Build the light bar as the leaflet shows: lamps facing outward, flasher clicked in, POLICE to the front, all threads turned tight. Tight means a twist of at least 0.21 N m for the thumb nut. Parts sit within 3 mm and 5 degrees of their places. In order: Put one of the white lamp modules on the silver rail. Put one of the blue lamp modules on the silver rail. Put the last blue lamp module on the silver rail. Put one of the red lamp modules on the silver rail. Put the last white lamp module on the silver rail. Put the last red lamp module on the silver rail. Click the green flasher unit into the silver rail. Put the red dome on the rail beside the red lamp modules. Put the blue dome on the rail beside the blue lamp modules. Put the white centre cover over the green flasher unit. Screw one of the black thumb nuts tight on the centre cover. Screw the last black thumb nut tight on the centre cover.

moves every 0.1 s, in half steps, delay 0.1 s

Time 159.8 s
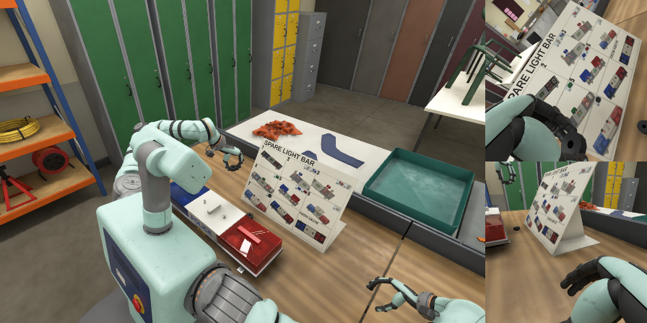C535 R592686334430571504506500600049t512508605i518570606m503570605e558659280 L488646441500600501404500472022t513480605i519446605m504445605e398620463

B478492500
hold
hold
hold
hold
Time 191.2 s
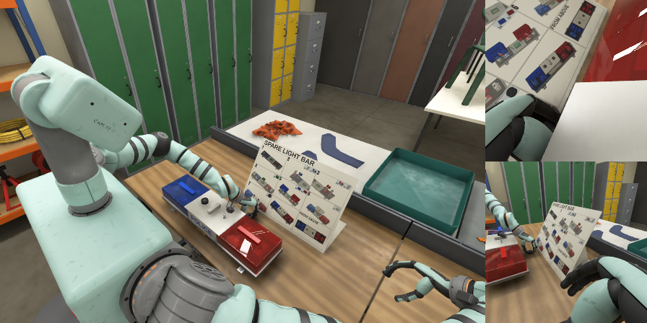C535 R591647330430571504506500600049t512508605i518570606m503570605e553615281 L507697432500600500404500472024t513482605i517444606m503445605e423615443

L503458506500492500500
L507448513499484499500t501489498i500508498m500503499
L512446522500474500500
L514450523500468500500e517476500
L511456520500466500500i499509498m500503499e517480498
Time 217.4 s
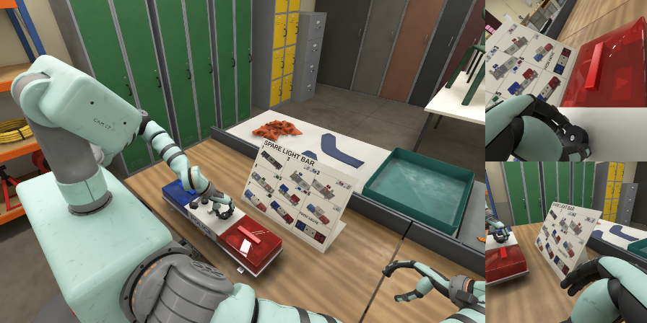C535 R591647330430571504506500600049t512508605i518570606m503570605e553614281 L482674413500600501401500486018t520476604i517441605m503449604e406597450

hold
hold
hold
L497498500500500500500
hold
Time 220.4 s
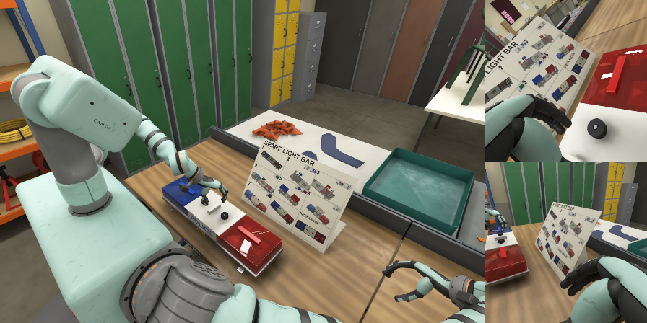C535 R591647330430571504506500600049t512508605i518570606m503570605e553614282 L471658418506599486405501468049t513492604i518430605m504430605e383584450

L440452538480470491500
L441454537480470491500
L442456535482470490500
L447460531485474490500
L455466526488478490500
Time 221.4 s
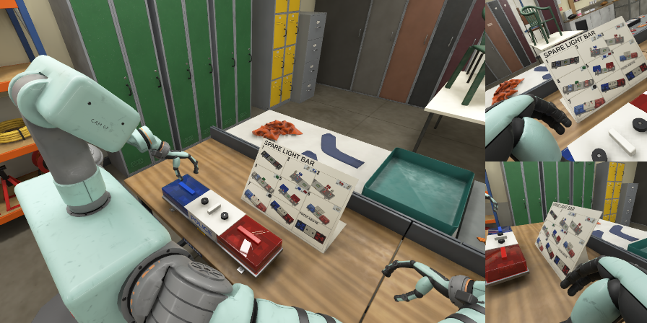C535 R590647330430571504506500600049t512508605i518570606m503570605e553614282 L450641432529591470426501433049t513492604i518430605m504430605e352572433

hold
hold
L496498498
hold
hold
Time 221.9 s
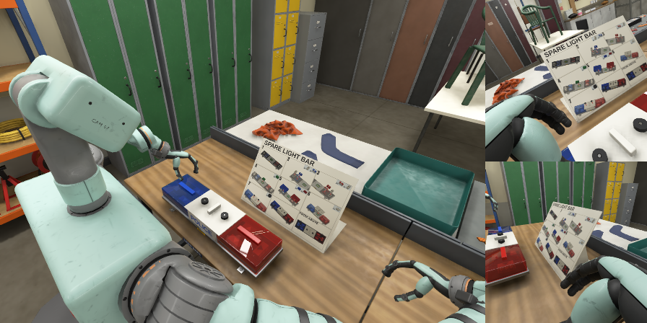C535 R590647330430571504506500600049t512508605i518570606m503570605e553614282 L449641432529591470426501433049t513492604i518430605m504430605e352572433

hold
hold
hold
hold
hold
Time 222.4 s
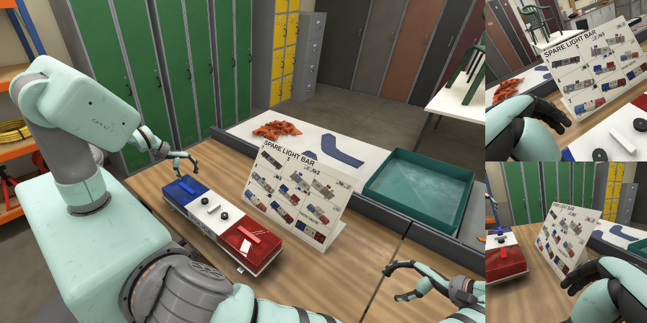C535 R591647330430571504506500600049t512508605i518570606m503570605e553614282 L449641432529591470426501433049t513492604i518430605m504430605e352572433

hold
hold
hold
hold
hold
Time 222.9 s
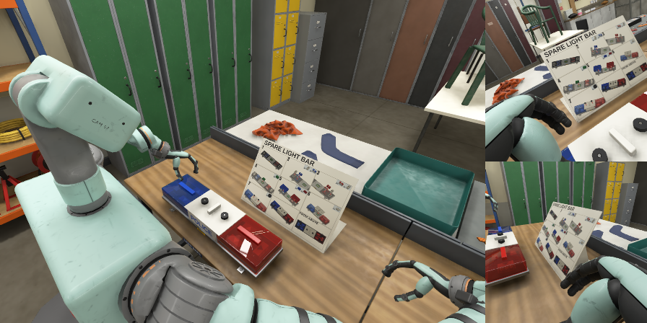C535 R591647330430571504506500600049t512508605i518570606m503570605e553614282 L449641432529591470426501433049t513492604i518430605m504430605e352572433

done
